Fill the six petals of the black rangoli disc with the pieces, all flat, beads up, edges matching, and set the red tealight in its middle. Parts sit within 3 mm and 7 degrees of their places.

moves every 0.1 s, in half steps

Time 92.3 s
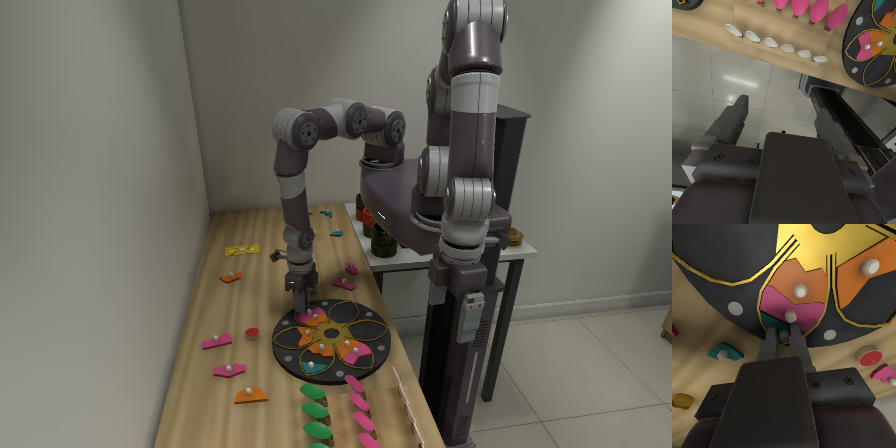C527 R476688490500600500461500408019e477561492 L550622397500600499475501597094e554505434

R502486502
R503474506500502502500
R503466524500508502500
R504468548500516500500
R505478580500528498500
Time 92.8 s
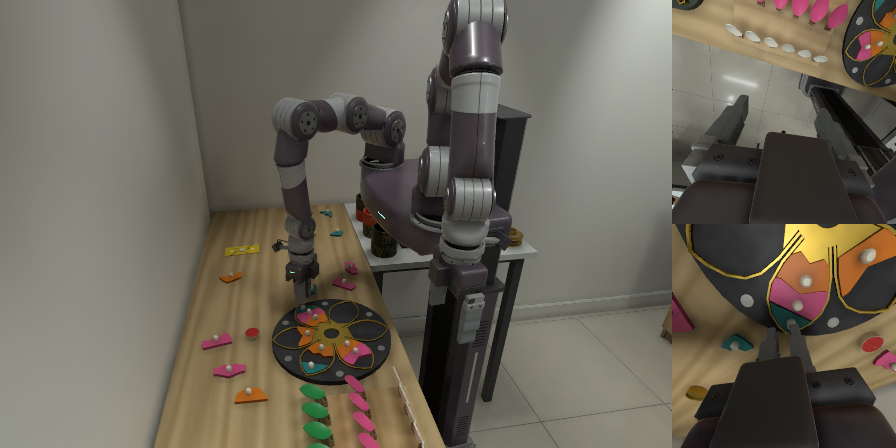C527 R476681495499600500455499411019e476555495 L550622397500600500475500597094e554505434

R508488606500536500507
R510494622500542500500
R511496626502544500500
R511498630502544500500
R511500630502544500500
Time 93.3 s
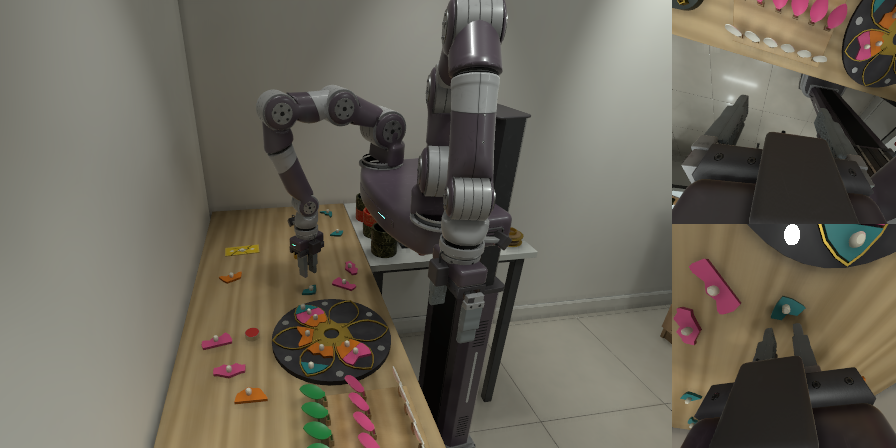C527 R478679526500600499426499433026e462555520 L550622397500600500475500597094e554505434

R511500630502544500500
R511500630502544502500
R511500630502544500500
R511500628502544500500
R511500628502544500500
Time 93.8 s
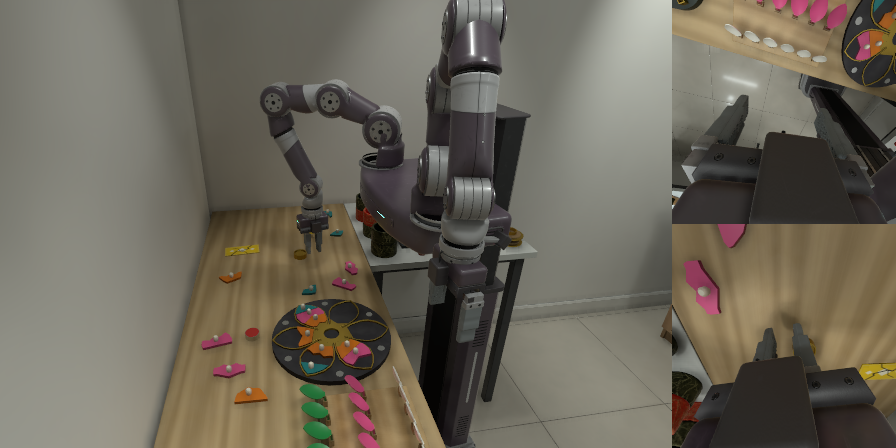C527 R481680560500600498405500468026e460556566 L550622397500600500475500597094e554505434

R509500628504544500500
R509500630504546500500
R509498630502546500500
R509498628502544500500
R507500628502544500500
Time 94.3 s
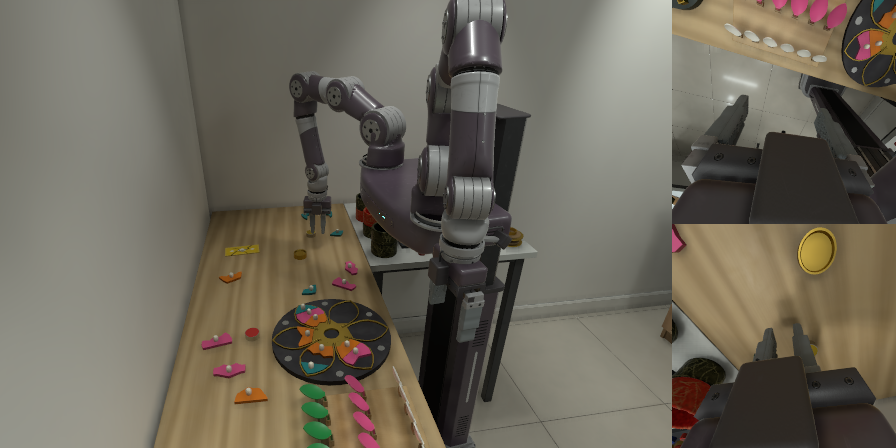C527 R483679594500600499400500509026e479553600 L550621397500600499475501597094e554505434

R507500628502544500500
R507500630502544498500
R507500630502544498500
R505498628502544500500
R507498624502544502500
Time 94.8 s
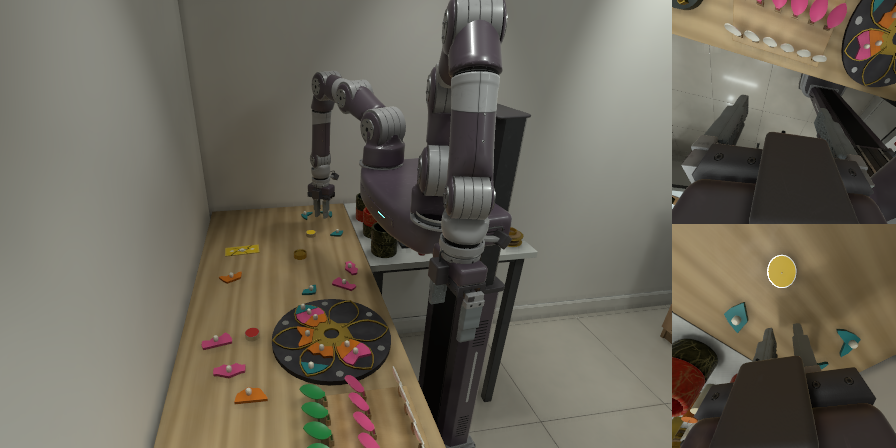C527 R486680628500600499412500548026e494555614 L550621397500600499475501597094e554505434

R507498614502540500500
R505498594502532500500
R505498574502524500500
R502498550502516500500
R501498528502508500500
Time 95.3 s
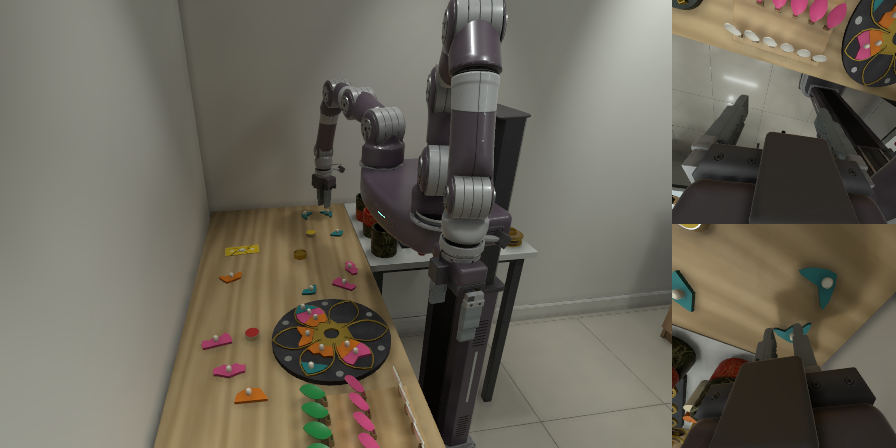C527 R487680651500600499428500570026e501562620 L550621397500600499475501597094e554505434

R502496514502504500500
R500498504
hold
hold
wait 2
R500498496
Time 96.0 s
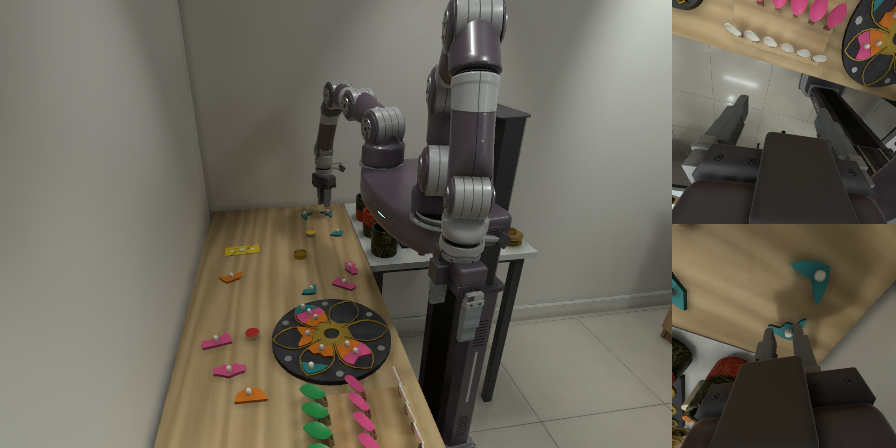C527 R487680653500600500429500571026e502563620 L550621397500600499475501597094e554505434

R499498494
hold
hold
hold
R505504507
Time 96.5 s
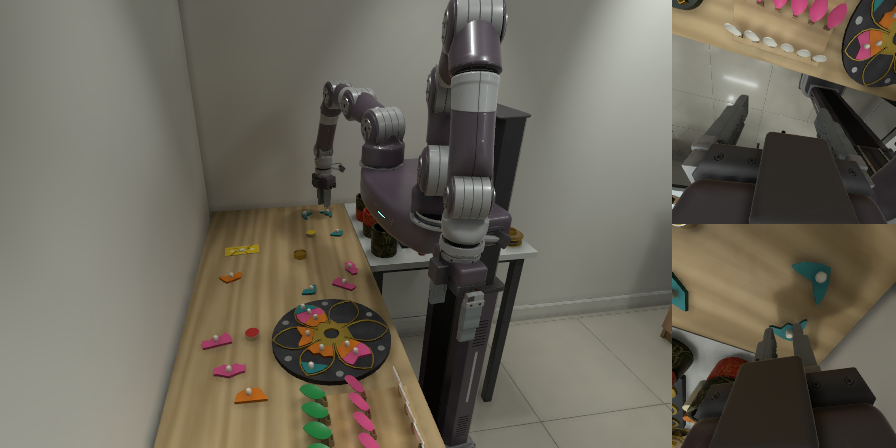C527 R487680653500600500429500571026e501563620 L550621397500600499475501597094e554505434

R512514519
R517526524
R519534522
R512534513
R504528504
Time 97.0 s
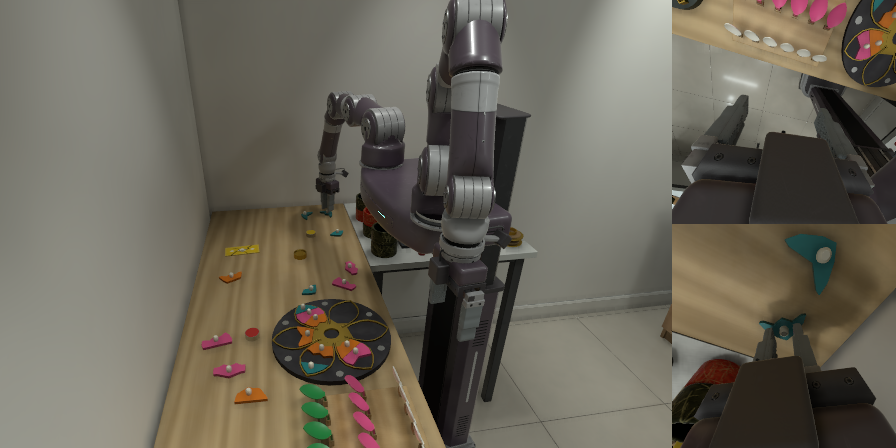C527 R491688658500600500429500571026e504572622 L551621397500600499475501597094e554505434

R500520500
R500512498500500500482
R500504498
hold
hold
R500498498502500500496
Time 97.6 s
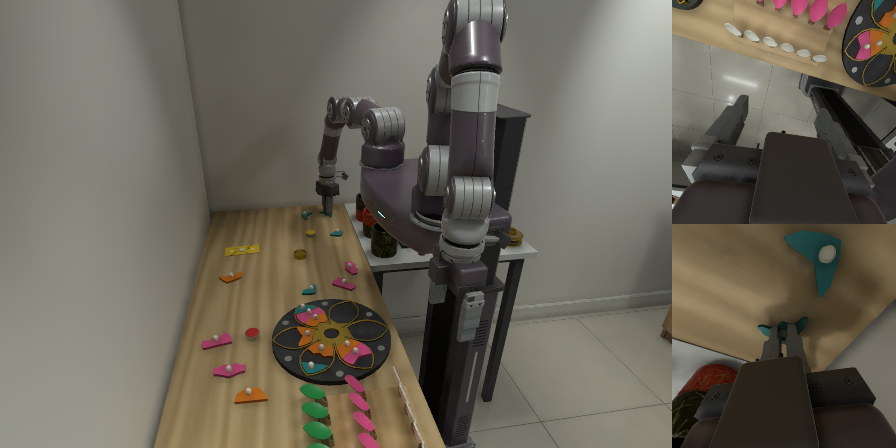C527 R491690658500600500429500571012e505576622 L550621397500600499475501597094e554505434

R500488498
R500472496500498500500
R498454484500492500500
R496446464500484500500
R492456432498472500500
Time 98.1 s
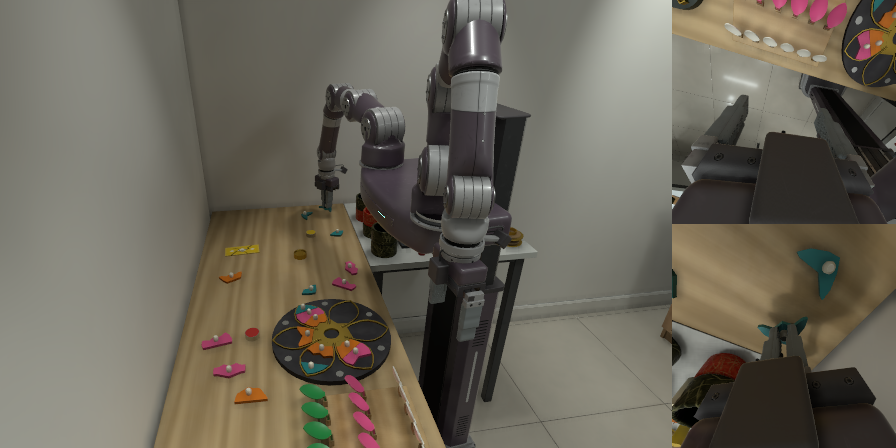C527 R490681653500600501424499564012e503565621 L550621397500600499475501597094e554505434

R489472405498464500500
R486486385498458500500
R483494375498454500500
R483498371500454500500
R485500373500454500500
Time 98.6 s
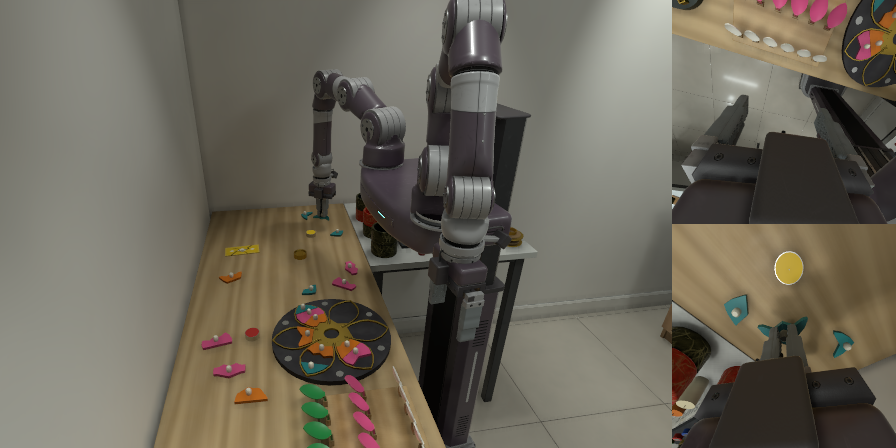C527 R486679625500600501406499534012e494553613 L550621397500600499475501597094e554505434

R485500373498454498500
R485500373498454498500e432498450 Le500500502
R485500371500454500500
R485502373500454502500
R485502373498454502500
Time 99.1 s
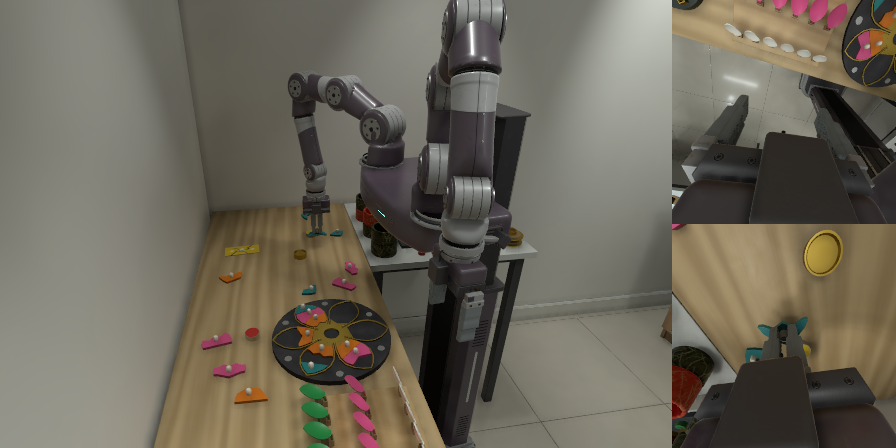C527 R482679588500600501401500488012e476553596 L550621397500600499475501597094e554505434

R485500371498454500500
R485500373498454500500
R483502375498454500500
R483502375498454500500
R485500373498454500500
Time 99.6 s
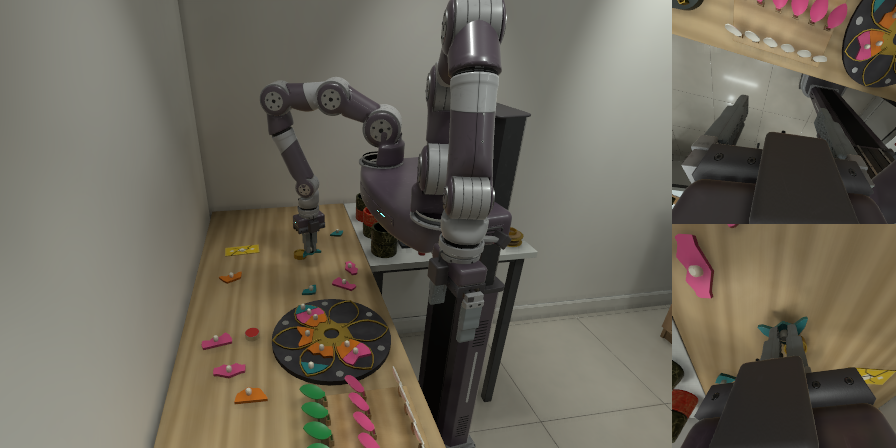C527 R477679554500600502415501448012e459555560 L550621397500600499475501597094e554505434

R485500373496454500500
R483502375496454500500
R483502375496454500500
R485502373498454500500
R483502373498454500500
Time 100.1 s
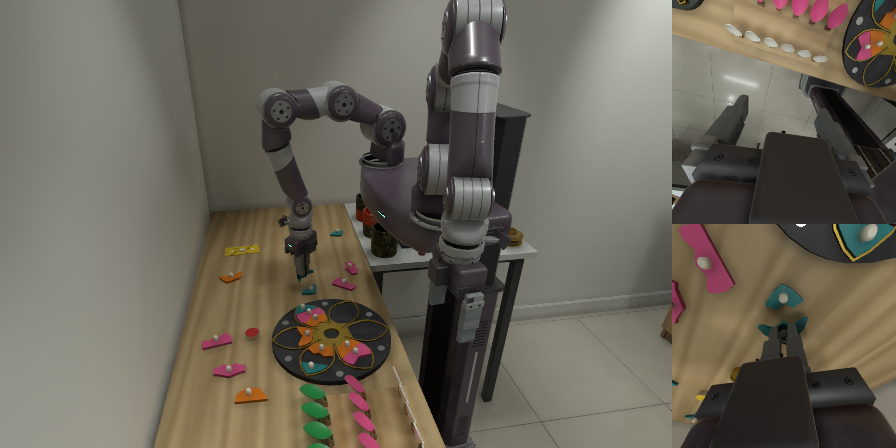C527 R473680521500600501443501418012e463554520 L550622397500600499475501597094e554505434

R483502373498454500500
R483502373498454500500
R483502375498454498500
R481500375498454498500
R479500376498454500500
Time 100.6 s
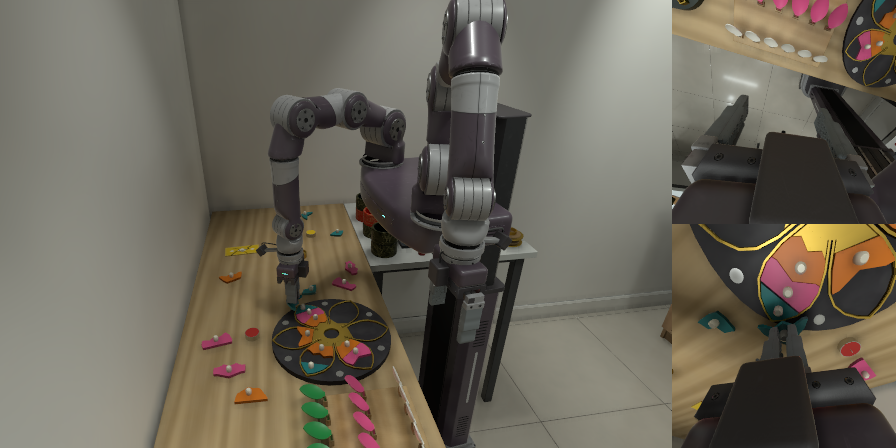C527 R469680487501600501483501402012e476554496 L550622397500600499475501597094e554505434

R482500379498456502500
R487500389498460500500
R489500407498466500500
R491500427498474500500
R494500450498484500500
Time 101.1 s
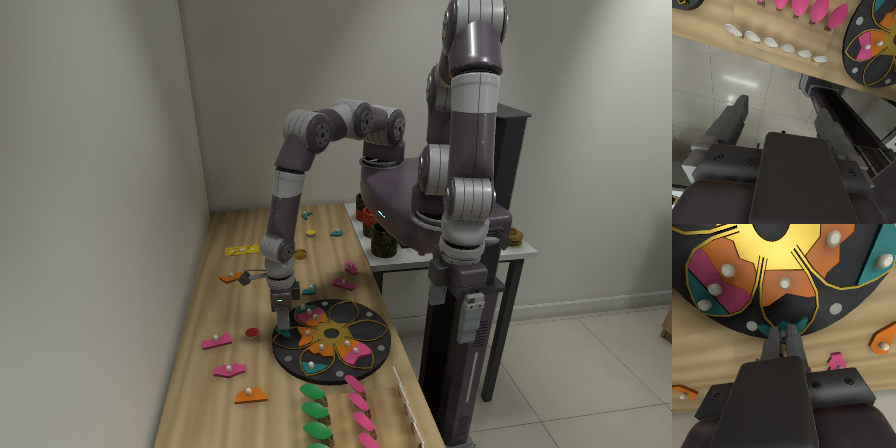C527 R466681462500600501513501401012e484560486 L550622397500600499475501597094e554505434

R497500472498492500500
R499498488
hold
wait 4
R500500504
R501500506
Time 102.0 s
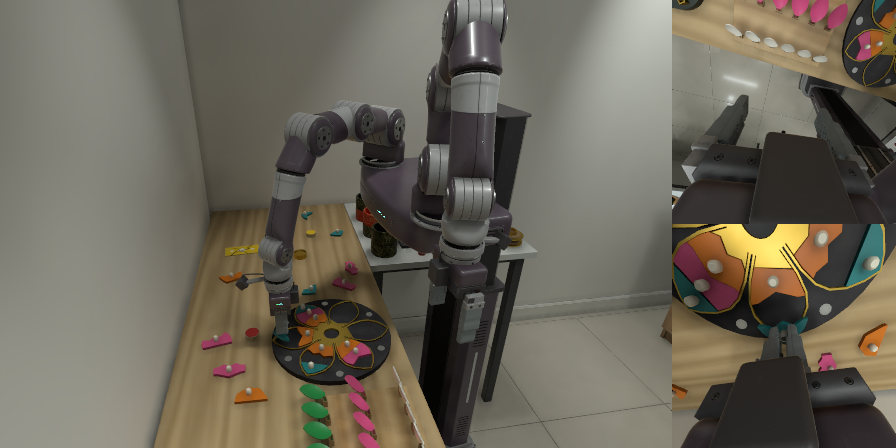C527 R465681460500600500515500401012e485562485 L550622397500600499475500597094e554505434

hold
hold
hold
R504504502
R506510501
R504514502
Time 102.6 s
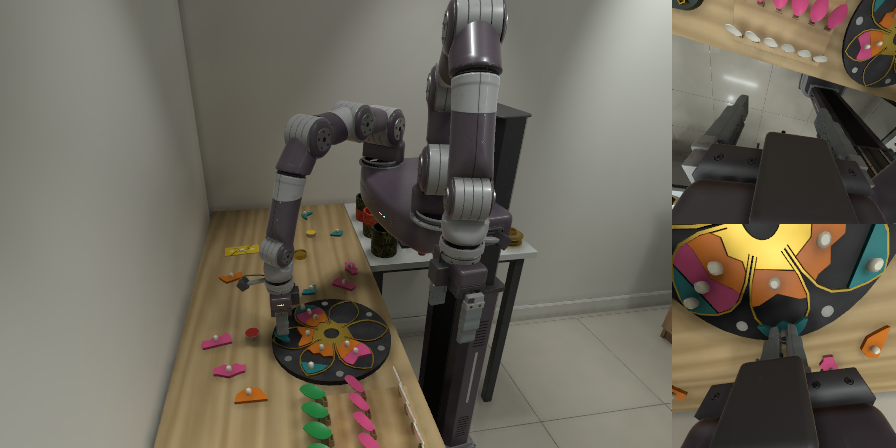C527 R466682460500600500515500401012e485563485 L550622397500600499475501597094e554505434

R502514502
R500514504
R500510502
R498506500
R496504500
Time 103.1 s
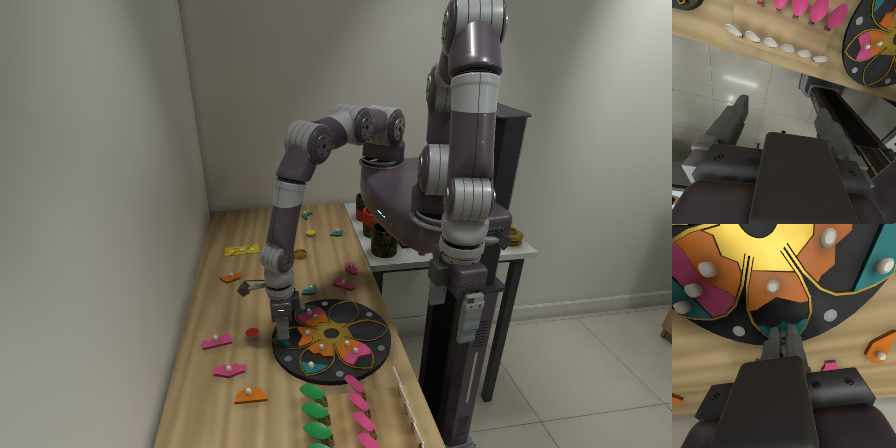C527 R465686460500600500515500401012e485566484 L550622397500600499475501597094e554505434

R496504502
R498504502
R500502502
hold
hold
R500502502
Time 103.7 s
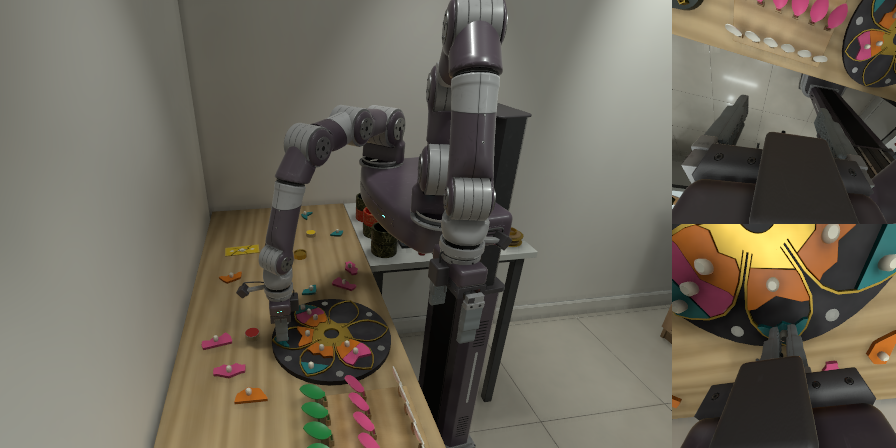C527 R465687460500600500515500401012e484567484 L550622397500600499475501597094e554505434

R500502502500500500510
R500504502500500500507
R500500502
R502486502
R503472506498504500500
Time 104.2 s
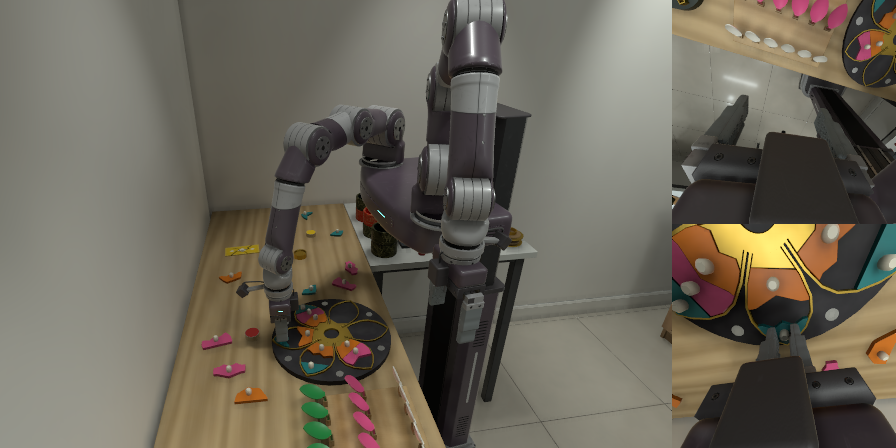C527 R465686460500600500515500401019e484567485 L550622397500600499475500597094e554505434

R501466524498514500500
R500468550500528500500
R500476583502544500500
R499486609500556500507
R501494625500564500500
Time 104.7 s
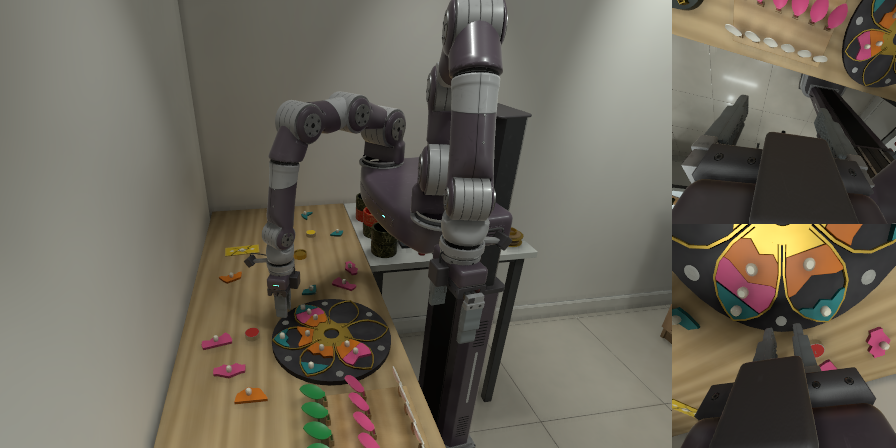C527 R464680479499600499478499402026e479556492 L550622397500600500475500597094e554505434

R501498631502568500500
R501498631502570498500
R499498631500568500500
R499498629500568500500
R499500629502568500500
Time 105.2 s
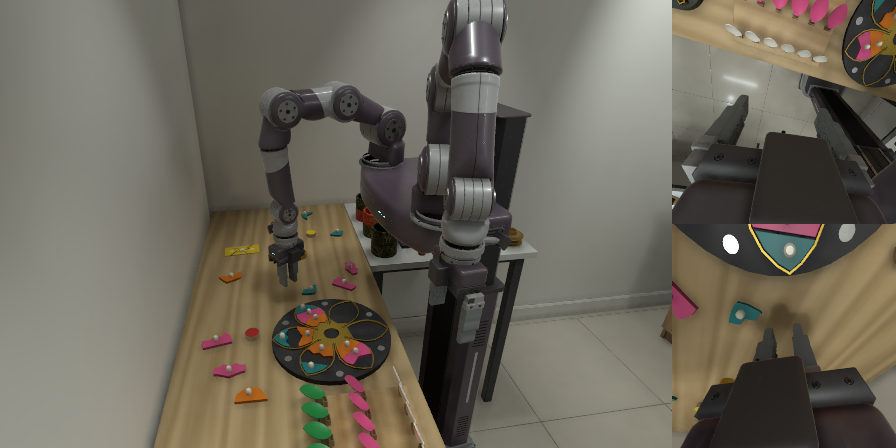C527 R464679514500600499425499434026e467553512 L550622397500600500475500597094e554505434

R499500631502570500500
R501500631502568500500
R501500631502568500500
R499500631502570500500
R499500631502570500500
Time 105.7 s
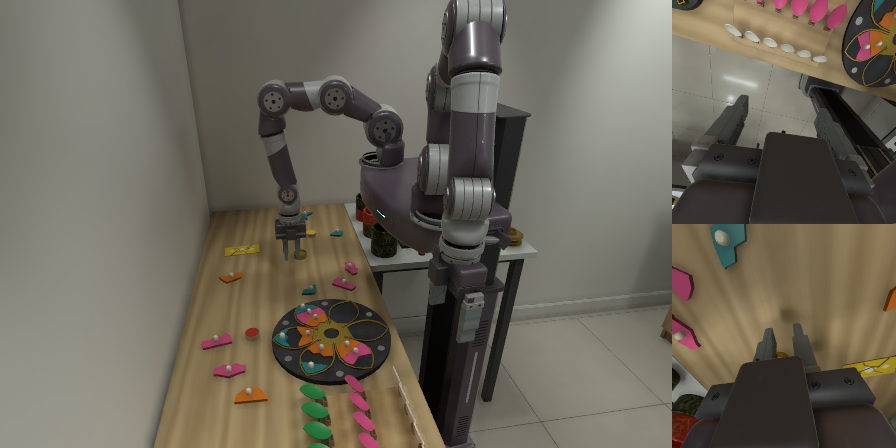C527 R464679548500600499400500493026e459553546 L550622397500600500475500597094e554505434

R499500629502568500500
R499498629502568500500
R499498629502570500500
R499500631502570500500
R499500629502570500500
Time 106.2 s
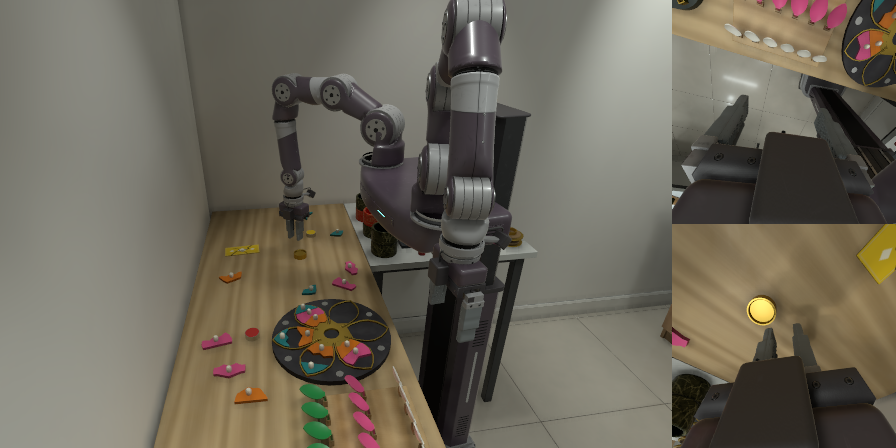C527 R464679583500600499415501553026e466553579 L550621397500600499475500597094e554505434

R497500629502568500500
R495498629502568500500
R495498629500570500500
R498500633502570500500
R498500633502568500500
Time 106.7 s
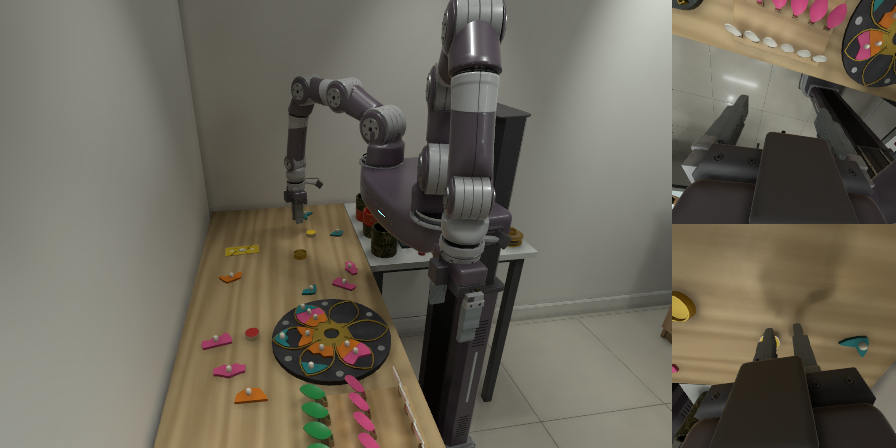C527 R463679617500600499464501593026e478556600 L550621397500600499475501597094e554505434

R499498629502568500500
R499498625502566500500
R498498617502562500500
R499498597502550500500
R499498575502538500500
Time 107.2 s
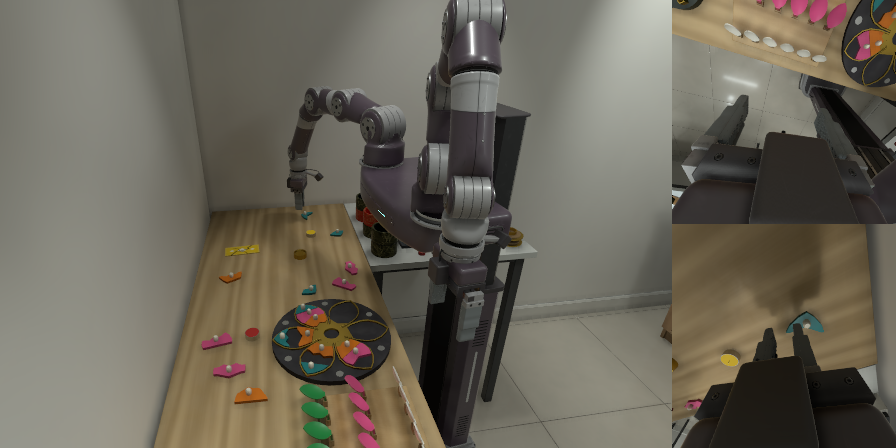C527 R463679647500600499517501599026e487567612 L550621397500600499475501597094e554505434

R498498551502524500500
R500498530502514500500
R500498514
R500498504
R502498498502500500500
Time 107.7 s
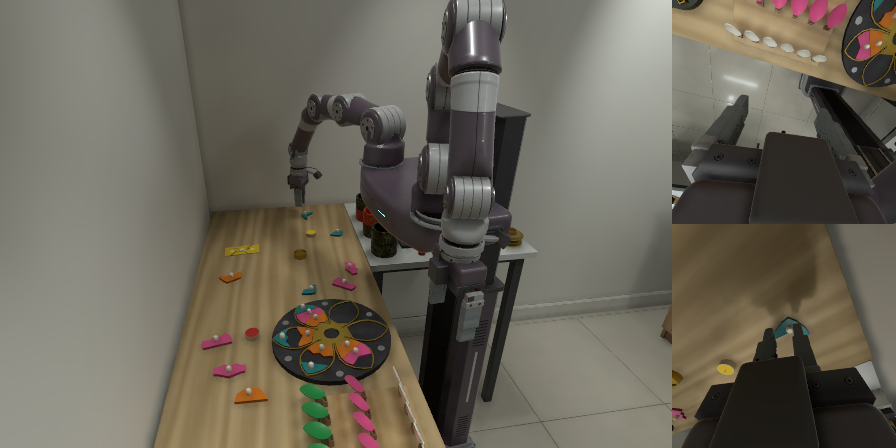C527 R462679653500600499526501597026e489572614 L550621397500600499475501597094e554505434

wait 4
R500498498
R500498496
hold
hold
hold
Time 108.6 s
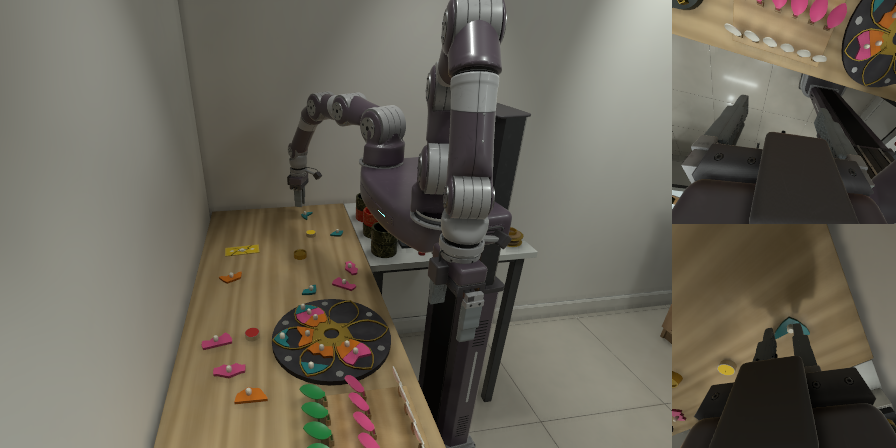C527 R462679653500600500526500597026e488571613 L550621397500600499475501597094e554505434

R510506501
R518516502
R521528504
R521536504
R512534501
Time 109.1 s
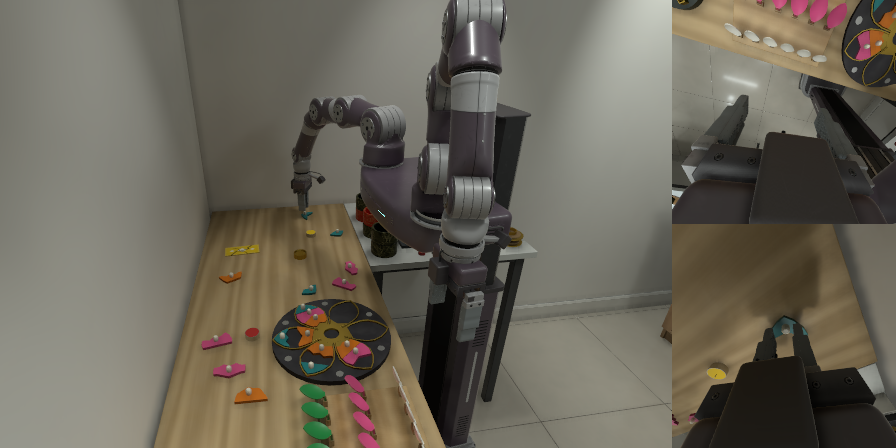C527 R466685654500600500526500597026e491576615 L550621397500600499475501597094e554505434

R504528498
R500518498
R500510498500500500482
hold
hold
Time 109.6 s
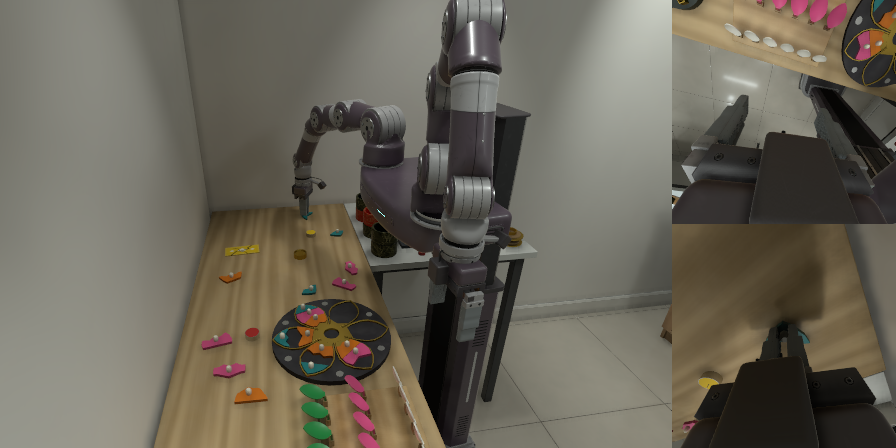C527 R466690654500600499526500597012e491582614 L550621397500600499475501597094e554505434

hold
R502496498
R502484498500500502496
R502470498500496502500
R503452488500486500500
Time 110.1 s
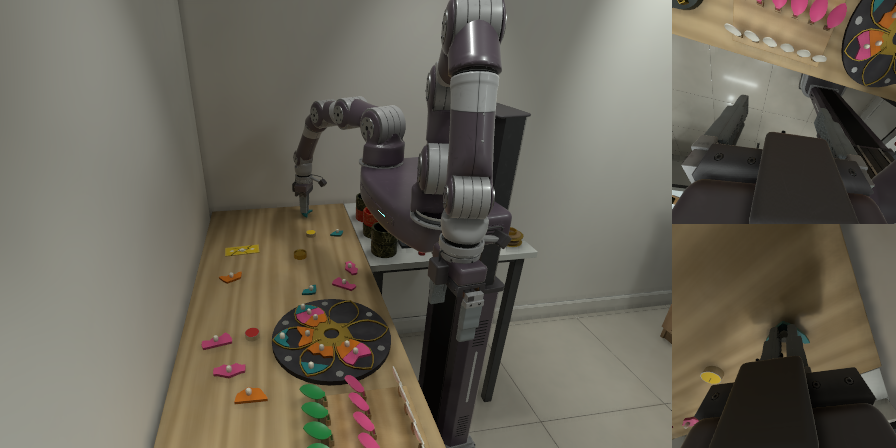C527 R467686653499600500524500597012e491578615 L550621397500600499475501597094e554505434

R506442469500474498500
R511448436500458500500
R515464406500444500500
R520482383500436498500
R523492372498430498500
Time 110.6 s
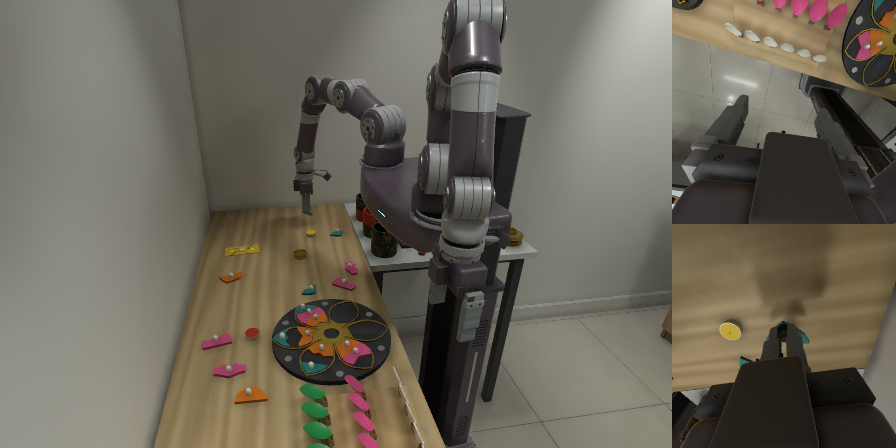C527 R470677635500600501484499599012e488557610 L550621397500600499475501597094e554505434

R523496368498428500500
R523498368498428500500
R523500368500428500500
R523500370500428498500
R523500370500428498500
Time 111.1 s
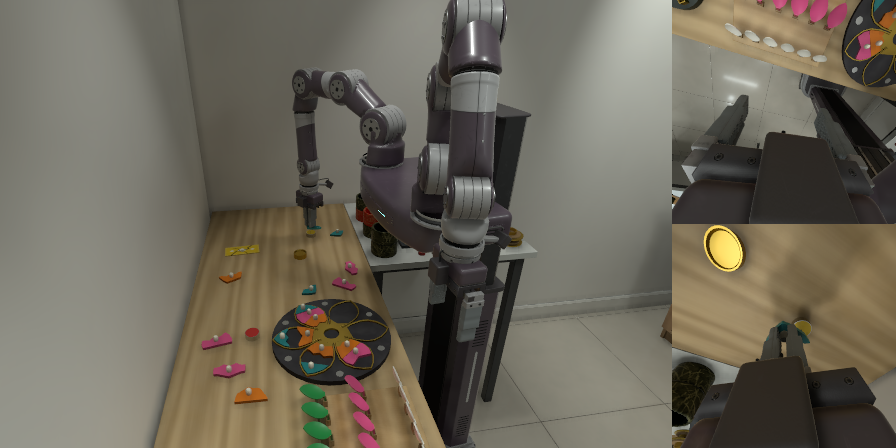C527 R476677597500600501422500563012e479550596 L550621397500600499475501597094e554505434

R523500372498428500500
R523500370498428500500
R523500370498428500500
R523502370498428500500
R523502370498428500500
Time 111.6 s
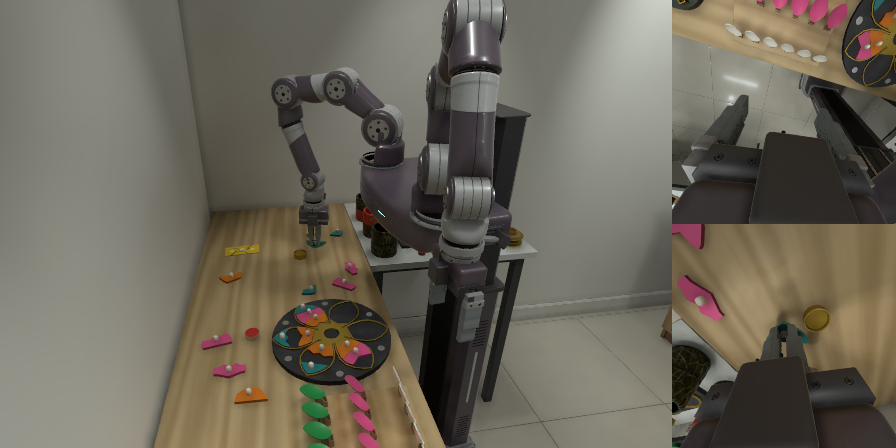C527 R481677566500600501400500508012e466552570 L550621397500600499475501597094e554505434

R525500372498428500500
R529500374496430500500
R532502375496430498500
R534502375498428498500
R538502377498428500500
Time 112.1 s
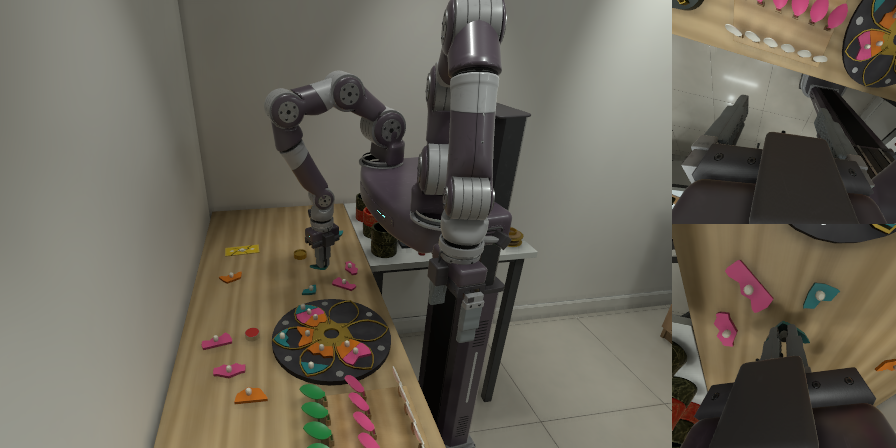C527 R489678532500600502417501444012e467555523 L550622397500600499475501597094e554505434

R540502377496430500500
R542502376496428498500
R542502378498428498500
R541504384498432498500
R538504391498438498500
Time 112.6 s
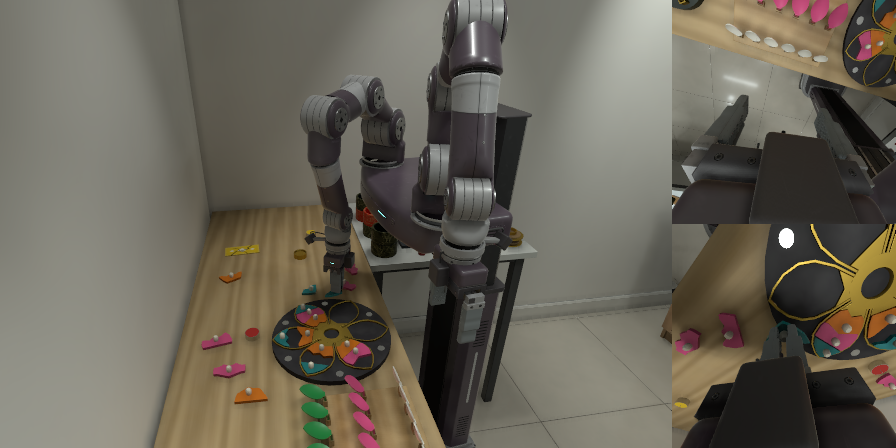C527 R501678496499600501473501404012e494553488 L551622397500600499475501597094e554505434

R531502406498448498500
R526500427498460498500
R516500450498474498500
R508500469498484498500
R505500487
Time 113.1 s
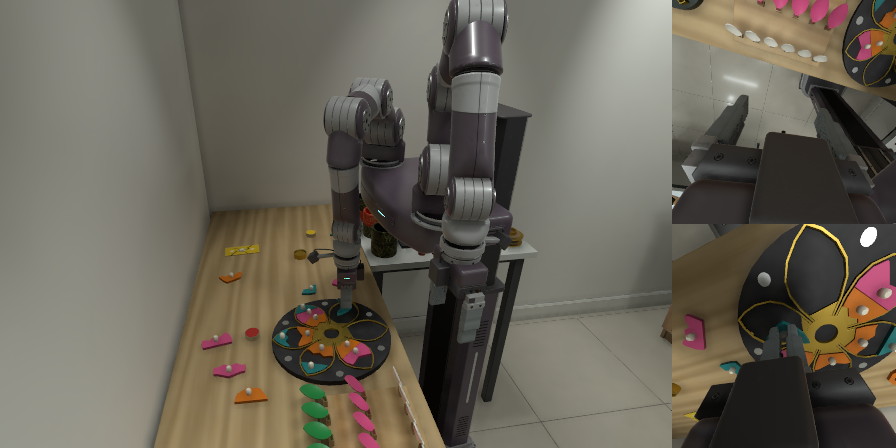C527 R507678482500600500501500400012e506552481 L550622397500600499475501597094e554505434

hold
R500500500
hold
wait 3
R498500504
hold
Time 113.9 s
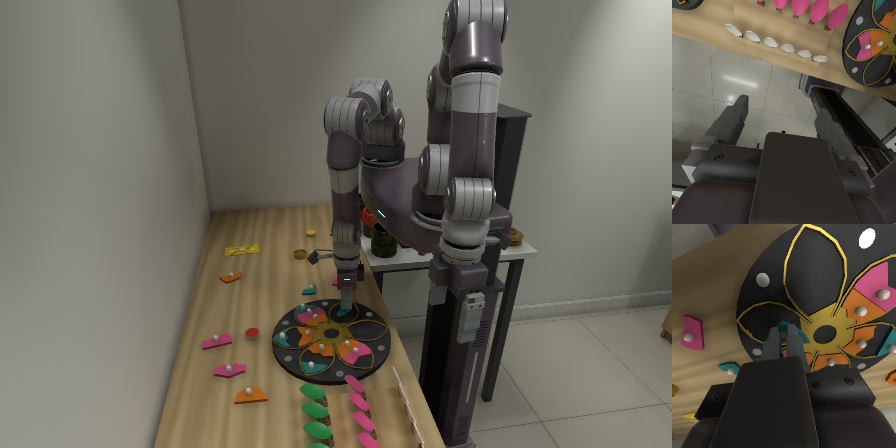C527 R507679481500600500501500400012e506552480 L550622397500600499475500597094e554505434

hold
hold
B497501505
B488505519
B477510537
B469513549
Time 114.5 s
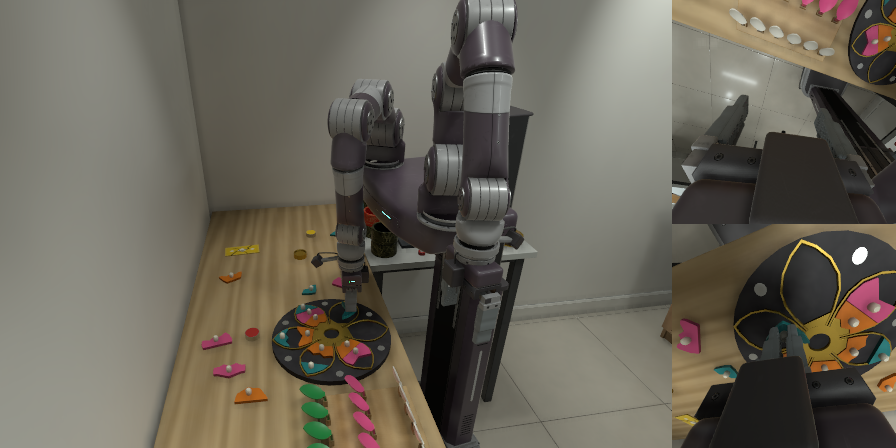C527 R512679478501600499506499400012e513552477 L560622396501600499470501595094e564505433

B467513551
B472512544
B482508528
hold
hold
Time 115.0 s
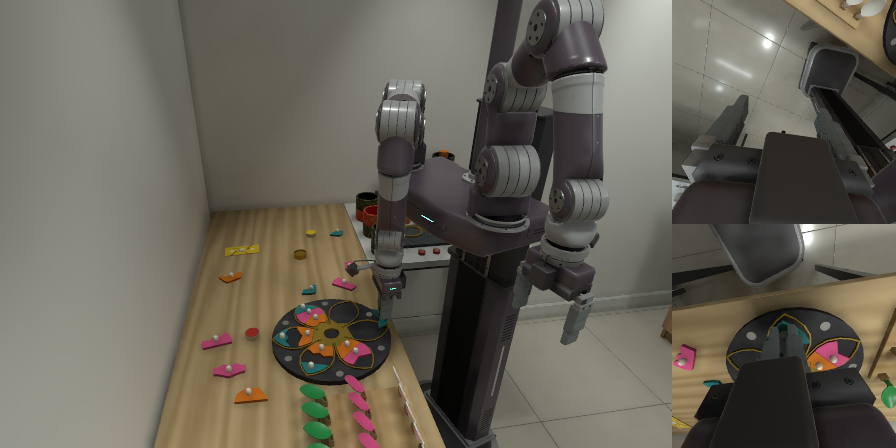C527 R531678471499600500519500402012e529552470 L591622395499600499458500591094e585505433

hold
hold
hold
hold
hold
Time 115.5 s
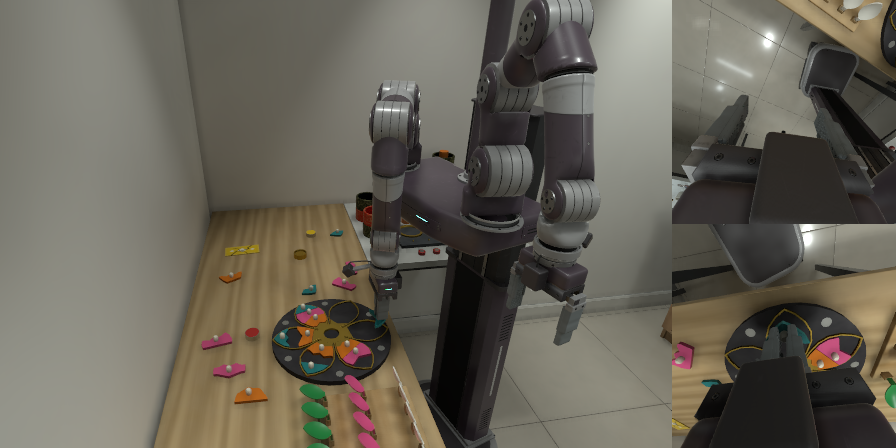C527 R529679471500600500519500402012e529552470 L588622395500600500458500591094e585505433

R498500504500500500500
hold
hold
R500502498
R498508496
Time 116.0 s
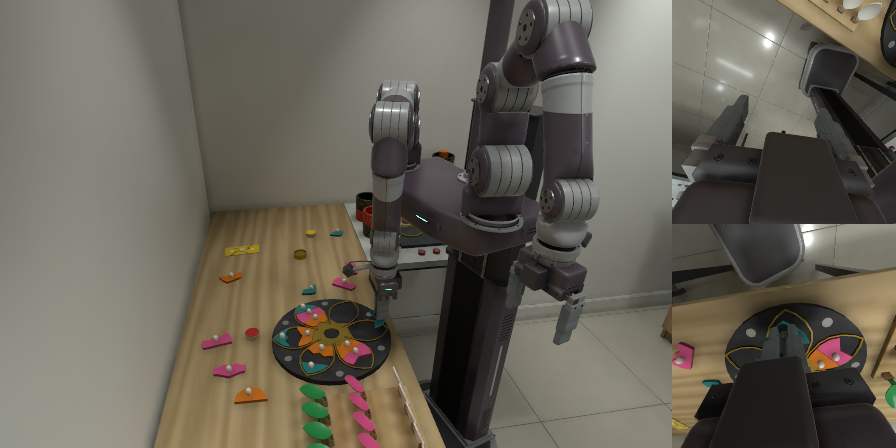C527 R529679471500600500519500402012e529552470 L588622395500600499458501591094e585505433

R498512496
R498514496
R498512498
R498510502
R500512502
